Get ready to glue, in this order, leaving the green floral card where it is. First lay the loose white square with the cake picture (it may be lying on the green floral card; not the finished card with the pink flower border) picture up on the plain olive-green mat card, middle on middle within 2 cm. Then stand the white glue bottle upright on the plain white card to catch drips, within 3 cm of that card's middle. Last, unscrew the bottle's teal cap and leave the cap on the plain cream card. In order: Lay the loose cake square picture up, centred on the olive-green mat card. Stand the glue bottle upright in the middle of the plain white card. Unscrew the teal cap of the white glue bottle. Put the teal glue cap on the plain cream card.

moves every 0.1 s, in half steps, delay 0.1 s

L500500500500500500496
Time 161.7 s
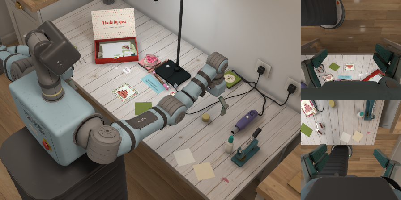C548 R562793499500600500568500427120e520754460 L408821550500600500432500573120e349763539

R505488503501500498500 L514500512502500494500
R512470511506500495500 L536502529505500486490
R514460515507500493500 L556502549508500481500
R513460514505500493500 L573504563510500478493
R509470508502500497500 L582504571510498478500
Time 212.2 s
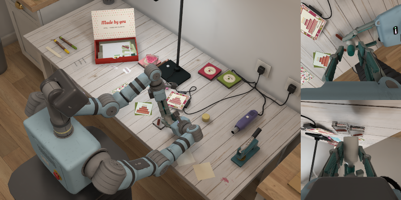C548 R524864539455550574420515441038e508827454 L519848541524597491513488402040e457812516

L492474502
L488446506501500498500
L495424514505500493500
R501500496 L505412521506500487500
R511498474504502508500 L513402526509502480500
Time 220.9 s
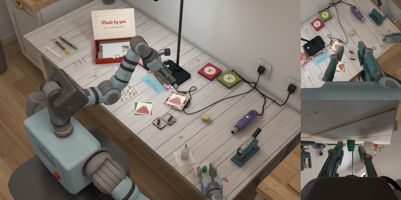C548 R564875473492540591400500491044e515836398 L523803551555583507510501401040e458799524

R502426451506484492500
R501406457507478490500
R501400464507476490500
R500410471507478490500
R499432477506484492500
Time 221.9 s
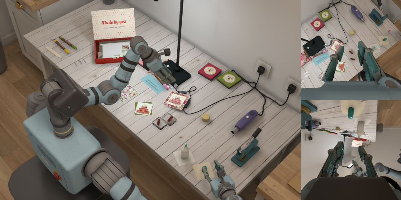C548 R565847459477536591405512471044e522824386 L523802550555583507510502401040e459799523

hold
hold
hold
hold
hold
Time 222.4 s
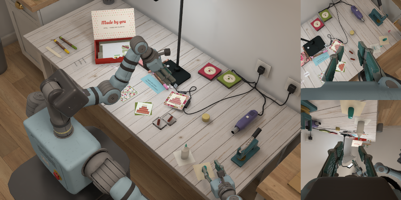C548 R565847459477536591405512471044e522824386 L523802550555583507510502401040e459799523

hold
hold
hold
hold
hold
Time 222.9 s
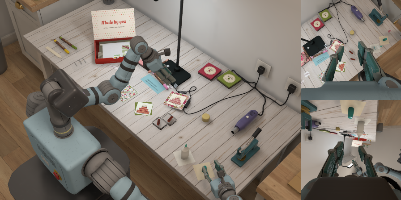C548 R565847459477536591405512471044e522824386 L523802550555583507510502401040e459799523

done
